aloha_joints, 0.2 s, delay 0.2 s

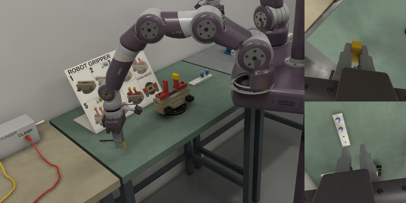R joints 35 7 28 102 0 43 80, 348 -393 275, 1 -1 -100, -91 42 -1, 19. L joints 15 55 20 72 0 33 0, 511 312 64, -1 0 -100, 27 -96 0, 16. Torso joints 837. Base. Camera -99 1131 764, 42 -77 -47, -90 -42 -12
[0.267, 0.966, 0.346, 1.263, -0.005, 0.572, 0.007, 0.17, 0.616, 0.117, 0.483, 1.774, -0.005, 0.757, 1.395, 0.20, 0.837, 0.000, 0.000, 0.000]

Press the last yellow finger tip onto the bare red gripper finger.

[0.261, 0.954, 0.349, 1.274, 0.007, 0.571, -0.006, 0.00, 0.617, 0.117, 0.483, 1.774, -0.004, 0.757, 1.394, 0.20, 0.837, 0.000, 0.000, 0.000]
